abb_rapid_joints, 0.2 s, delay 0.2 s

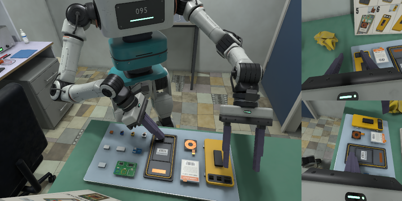R joints 29 28 -35 109 -129 80 -15, 488 -68 38, 30 49 -82, 86 -51 1, 0. L joints 62 17 -51 62 -130 62 2, 719 87 90, 54 -32 -78, -51 -86 0, 70. Torso joints 372. Base. Camera 931 -235 585, -74 24 -62, 34 94 -6
T_ROB_R: MoveAbsJ [28.9,28.4,-34.7,109.2,-128.7,79.7,-14.7], vmax, fine, tool0;
T_ROB_R: g_MoveTo 0.0;
T_ROB_L: MoveAbsJ [62.0,16.6,-51.0,62.3,-129.5,62.2,2.0], vmax, fine, tool0;
T_ROB_L: g_MoveTo 69.8;
Set_torso [371.7];
Set_base [0.0,0.0,0.0];

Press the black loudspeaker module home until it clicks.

T_ROB_R: MoveAbsJ [29.8,27.6,-34.1,108.8,-128.5,82.4,-14.6], vmax, fine, tool0;
T_ROB_R: g_MoveTo 0.1;
T_ROB_L: MoveAbsJ [62.1,16.6,-51.0,62.4,-129.5,62.3,2.1], vmax, fine, tool0;
Set_base [0.0,-0.1,0.0];
